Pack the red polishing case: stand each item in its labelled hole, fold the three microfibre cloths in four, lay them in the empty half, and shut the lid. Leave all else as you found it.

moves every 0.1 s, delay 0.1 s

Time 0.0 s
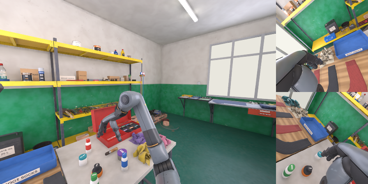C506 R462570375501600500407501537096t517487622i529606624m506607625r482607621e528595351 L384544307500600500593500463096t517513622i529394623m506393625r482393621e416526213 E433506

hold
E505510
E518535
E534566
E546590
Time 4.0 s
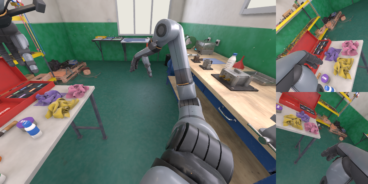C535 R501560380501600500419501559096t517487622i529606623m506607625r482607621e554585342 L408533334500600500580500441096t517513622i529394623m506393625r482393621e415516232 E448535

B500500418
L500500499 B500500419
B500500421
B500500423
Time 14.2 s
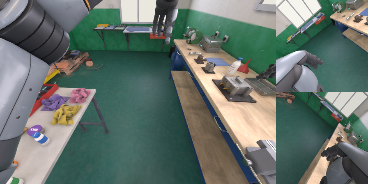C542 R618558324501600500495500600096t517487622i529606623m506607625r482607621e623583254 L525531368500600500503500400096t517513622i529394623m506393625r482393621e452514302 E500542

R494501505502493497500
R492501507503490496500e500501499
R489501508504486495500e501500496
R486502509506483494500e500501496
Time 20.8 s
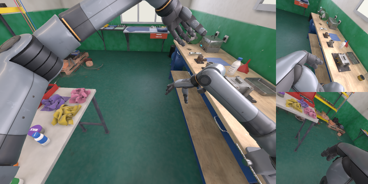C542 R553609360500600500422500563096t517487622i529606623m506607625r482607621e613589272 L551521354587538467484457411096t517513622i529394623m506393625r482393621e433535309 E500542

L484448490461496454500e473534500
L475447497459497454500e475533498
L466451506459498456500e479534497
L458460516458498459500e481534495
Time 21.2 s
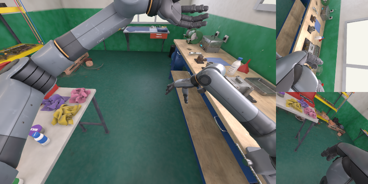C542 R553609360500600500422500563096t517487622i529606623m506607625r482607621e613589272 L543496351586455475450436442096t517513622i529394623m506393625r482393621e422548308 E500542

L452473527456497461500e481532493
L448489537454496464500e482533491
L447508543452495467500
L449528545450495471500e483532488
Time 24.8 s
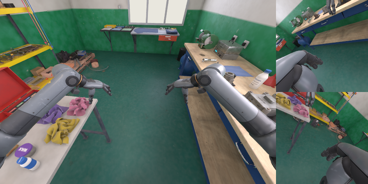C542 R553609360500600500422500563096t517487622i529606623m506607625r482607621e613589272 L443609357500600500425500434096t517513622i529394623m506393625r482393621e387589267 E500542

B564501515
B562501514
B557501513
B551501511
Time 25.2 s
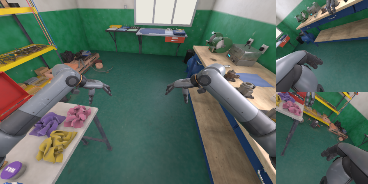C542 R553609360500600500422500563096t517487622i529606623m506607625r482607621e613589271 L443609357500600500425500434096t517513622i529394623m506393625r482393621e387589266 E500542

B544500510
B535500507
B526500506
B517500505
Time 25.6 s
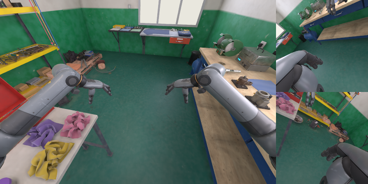C542 R553610360500600500422500563096t517487622i529606623m506607625r482607621e613589270 L443609357500600500425500434096t517513622i529394623m506393625r482393621e387589265 E500542

hold
B501500504
L500498497 B501500510
B503500520
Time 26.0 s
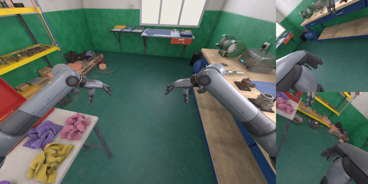C542 R553609360500600500422500563096t517487622i529606623m506607625r482607621e613589272 L443609358500600500425500434096t517513622i529394623m506393625r482393621e387589268 E500542

R499501502 B505500528
L498502502 B507500535
R498500501 B509500541
L499499499 B510500547
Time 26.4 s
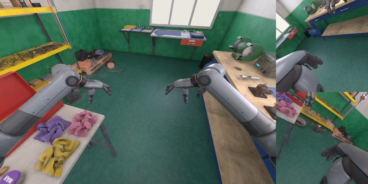C542 R553609360500600500422500563096t517487622i529606623m506607625r482607621e613589272 L443609357500600500425500434096t517513622i529394623m506393625r482393621e387589266 E500542

L499499499 B511501553
R499500500 B512501558
B513501563
B514501567
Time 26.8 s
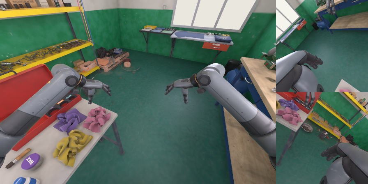C542 R553609360500600500422500563096t517487622i529606623m506607625r482607621e614589268 L443609357500600500425500434096t517513622i529394623m506393625r482393621e388589268 E500542

B515501572
L499500499 B515501576
R499499500 B516501578
B516501580
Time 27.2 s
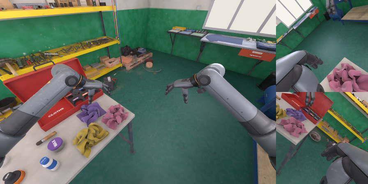C542 R553609360500600500422500563096t517487622i529606623m506607625r482607621e614589268 L443609357500600500425500434096t517513622i529394623m506393625r482393621e388589269 E500542

B517502582
B517502583
B517502582
B516502579
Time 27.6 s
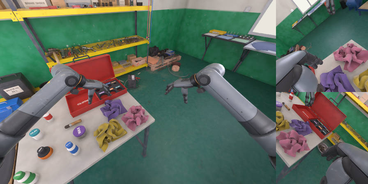C542 R553609360500600500422500563096t517487622i529606623m506607625r482607621e614589268 L443609357500600500425500434096t517513622i529394623m506393625r482393621e388589269 E500542

B516502577
B516502576
B515502573
B514502569
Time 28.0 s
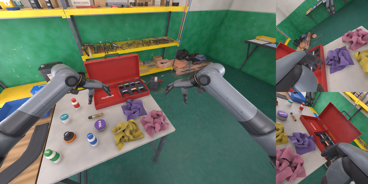C542 R553609360500600500422500563096t517487622i529606623m506607625r482607621e613589272 L443609357500600500425500434096t517513622i529394623m506393625r482393621e387589266 E500542

B513501565
B512501560
R501500499 L501499499 B511501555
B510501550
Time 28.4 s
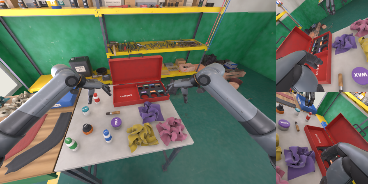C542 R553609360500600500422500563096t517487622i529606623m506607625r482607621e613589272 L443609357500600500425500434096t517513622i529394623m506393625r482393621e387589266 E500542

B509501544
B508501537
R501499499 L501500500 B506501530
B504501522
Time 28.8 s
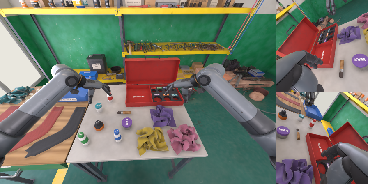C542 R553609360500600500422500563096t517487622i529606623m506607625r482607621e613589272 L443609357500600500425500434096t517513622i529394623m506393625r482393621e387589266 E500542

B503501515
R502500499 L502499500 B502501508
L501499500
hold
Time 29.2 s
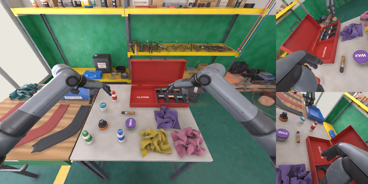C542 R553609360500600500422500563096t517487622i529606623m506607625r482607621e613589272 L443609357500600500425500434096t517513622i529394623m506393625r482393621e387589267 E500542

R500500499
hold
hold
hold
hold
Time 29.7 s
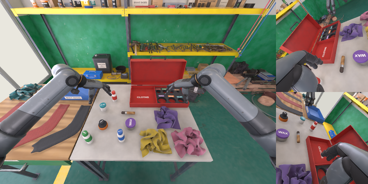C542 R553609360500600500422500563096t517487622i529606623m506607625r482607621e613589272 L443609357500600500425500434096t517513622i529394623m506393625r482393621e387589267 E500542

B502500500
B511500500
B525500499
B538500496
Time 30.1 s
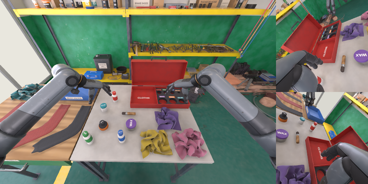C542 R553609361500600501422499563096t517487622i529606623m506607625r482607621e613589272 L443608358500600501425501434096t517513622i529394623m506393625r482393621e387589266 E500542

B542499491
B536499492
B522499493
hold
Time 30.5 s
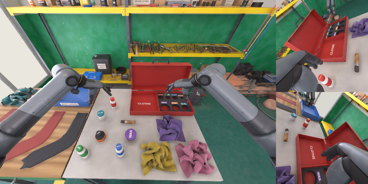C543 R553610359500600499422501563096t517487622i529606623m506607625r482607621e613589268 L443610356500600499425499434096t517513622i529394623m506393625r482393621e387589263 E500542

hold
hold
hold
hold
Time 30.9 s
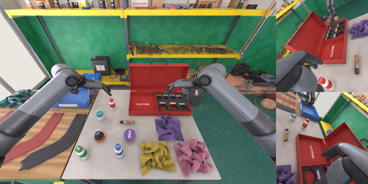C542 R553608361500600501422499563096t517487622i529606623m506607625r482607621e613589274 L443608358500600501425500434096t517513622i529394623m506393625r482393621e387589269 E500542

hold
hold
hold
hold
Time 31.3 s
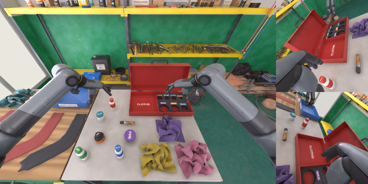C542 R553609360500600500422500563096t517487622i529606623m506607625r482607621e613589272 L443609357500600500425500434096t517513622i529394623m506393625r482393621e387589267 E500542

hold
B500500500
Rr501494501
Rr503467498
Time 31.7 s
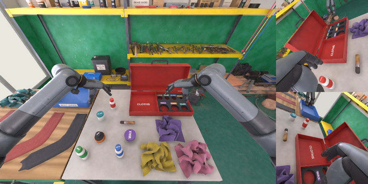C542 R553609360500600500422500563096t517487622i529606623m506607625r482602622e613589272 L443609357500600500425500434096t517513622i529394623m506393625r482393621e387589266 E500542

Rr505439475
Rr504446454
Rr502471452
Rr500493474
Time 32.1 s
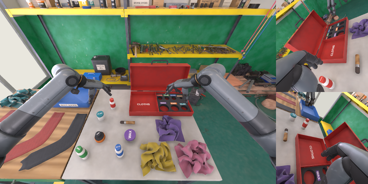C542 R553609360500600500422500563096t517487622i529606623m506607625r487541579e613589272 L443609357500600500425500434096t517513622i529394623m506393625r482393621e387589267 E500542

Rr500498492
Rr500500495
R498500499 L498500498
R494501497 L494500497
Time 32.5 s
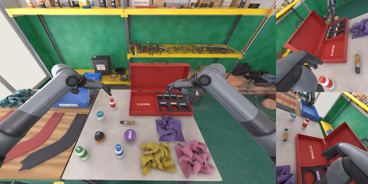C542 R553609360500600500422500563096t517487622i529606623m506607625r487540568e613589272 L443609357500600500425500434096t517513622i529394623m506393625r482393621e387589266 E500542

R488502494500501500500 L488499494
R480504489500502500500 L479498488500499500500
R472505485500503500500 L470498483
R467506482500503500500 L465498480500499500500
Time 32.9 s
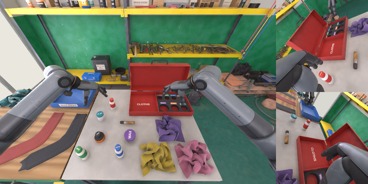C542 R544611355500600500424500565096t517487622i529606623m506607625r487540567e612591271 L434609352500600500426500433096t517513622i529394623m506393625r482393621e383587258 E500542

R464506481500503500500 L462498480
R463507481500503500500 L462498480499499500500
R464507481500503500500 L462498480
R464507481500503500500 L461497479499499501500
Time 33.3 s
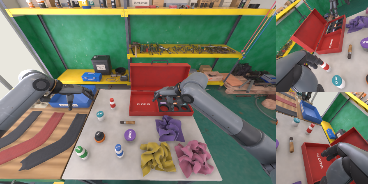C542 R527614345500600500428500569096t517487622i529606623m506607625r487540567e608596272 L415608341501600500427501432096t517513622i529394623m506393625r482393621e379585245 E500542

R463507481500503500500 L461497479
R463507480500503500500 L461498480500499500500
R464507480500503500500 L461498480499498500500
R464507481500503500500 L461498480
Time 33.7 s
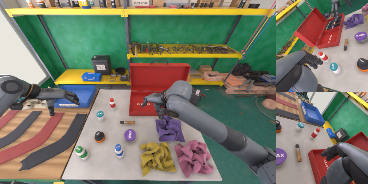C542 R511617336500600500431500572096t517487622i529606623m506607625r487540567e602601276 L398606332500600500429500430096t517513622i529394623m506393625r482393621e378585234 E500542

R464509481500503500500 L462498480
R465512482500503500500 L461498480500499500500
R468518483500504501500 L461498479
R472525484500505500500 L461498479499499501500
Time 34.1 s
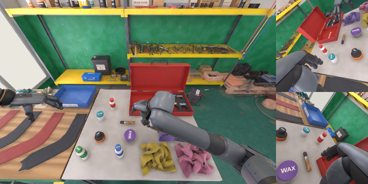C542 R498622329500600500435500576096t517487622i529606623m506607625r487540567e592607279 L383606323501600501429501429096t517513622i529394623m506393625r482393621e379586226 E500542

R476528486500504500500 L463497481499498501500
R480527489500504500500 L467497483
R485523492500503500500 L474499486
R491515494500502500500 L483499491
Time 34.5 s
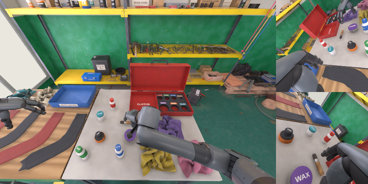C542 R489634324501600500440500580096t517487622i529606623m506607625r487540567e586612277 L368605315500600501431501428096t517513622i529394623m506393625r482393621e380586223 E500542

R495508496 L491499496
hold
R500501500 L500500500
hold
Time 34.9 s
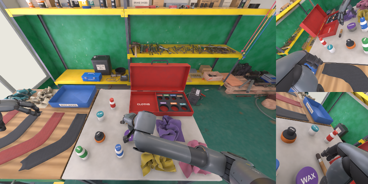C542 R487636322500600500440500580096t517487622i529606623m506607625r487540567e585613276 L366605314500600500431500428096t517513622i529394623m506393625r482393621e379586223 E500542

hold
R500502500t500505501i500496501m500495500
R500505500
R501511500500501500500t500507502i500496501m500495500
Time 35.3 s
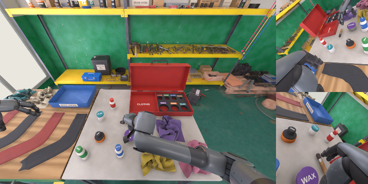C542 R487637322500600500440500580096t517490622i529602624m506603625r487540567e585614275 L366605314500600500431500428096t517513622i529394623m506393625r482393621e379586223 E500542

R501516500t500502501m500499500
R500520499500501501500t500508502i500495501m500497500r500500499
R500522499t500499500i500498500r500499500
R500521500500501500500t500503500i500497500m500496500r500500499
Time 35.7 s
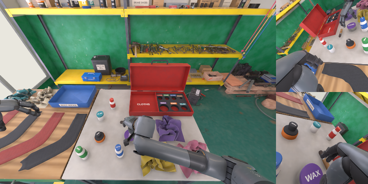C542 R487645322500600500442500581086t517497625i528598625m506600625r487540566e585615272 L366605314500600500431500428096t517513622i529394623m506393625r482393621e379586223 E500542

R500518500t500513502i500493501m500492500r500500498
R500513500t500502500i500499500m500498500r500501500
R500507500t500495498i500503499m500502500r500500501
Rt500491498
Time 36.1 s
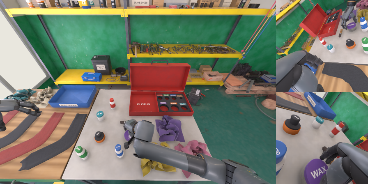C542 R487651322500600500442500582080t517499625i528596625m506596625r487541566e585616270 L366605314500600500431500428096t517513622i529394623m506393625r482393621e379586223 E500542

R500501499t500495499
Rm500501500
R500500500
Rt500503500i500496500m500497500
Rt500508500i499490500m500491500
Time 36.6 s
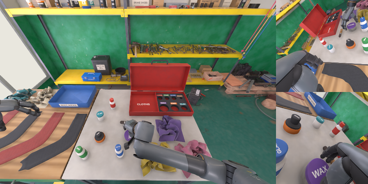C542 R487652322500600500442500582086t517495624i528598624m506598625r487540566e585616270 L366605314500600500431500428096t517513622i529394623m506393625r482393621e379586223 E500542

Rt500512500i499487500m500488500
Rt500511500i499488500m500488500
Rt500505500i499494500m500495500
Rt500499500i500499500m500501500
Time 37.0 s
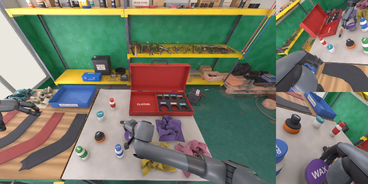C542 R487652322500600500442500582065t517505624i527586624m506586625r487540566e585616270 L366605314500600500431500428096t517513622i529394623m506393625r482393621e379586223 E500542

Rt500507500i500496500m500499499r500500499
Rt501515500i499493500m500494499r500500497
Rt501520499i499490500m500492499
Rt501518499r500500497
Rt501519498i499487499m500492499r500500497
Rr500500497
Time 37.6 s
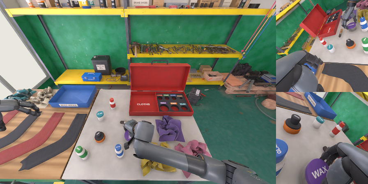C542 R487651322500600500442500582060t516508624i527586625m506584624r487540563e585616270 L366605314500600500431500428096t517513622i529394623m506393625r482393621e379586223 E500542

Rr500500497
Rr500500497
hold
R500499500
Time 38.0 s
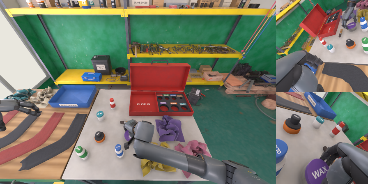C542 R487652322500600500442500582060t516508624i527585624m506583624r487540559e585616270 L366605314500600500431500428096t517513622i529394623m506393625r482393621e379586223 E500542

R500495500t503519499i499488500m500493499r500501498
R500488500
R500478500
R500469500i499488499r500502499
